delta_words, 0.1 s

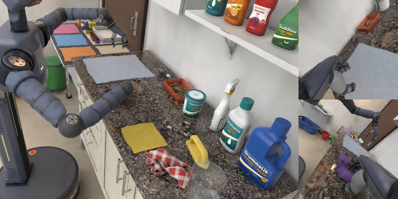R -96 761 1089, -8 96 25, -30 -26 92, 45, tips 15 17 124, 21 76 126, 4 77 125, -13 77 122, -28 79 110. L -126 643 1541, 0 100 0, -100 0 -6, 45, tips 15 -17 124, 21 -76 125, 4 -77 125, -13 -77 122, -28 -78 109. Base. Camera 1509, 7 56 82, 99 -12 0

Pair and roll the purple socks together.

R away 1 close 1t500502500i500498500m500498500r500499500l500499500 L close 1t500500500i500499500m500500500r500500500l500501500 B500500500
